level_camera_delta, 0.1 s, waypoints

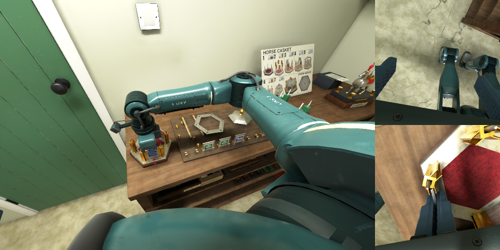R -133 423 302, 1 100 0, -32 1 95, 2. L -364 253 28, -1 100 0, 87 0 49, 110. Base. Head -29 43. Camera 486, 0 69 73, 100 0 0

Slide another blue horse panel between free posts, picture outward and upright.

R500500500500500500516 L500500499500500499500 B500500500 E505500
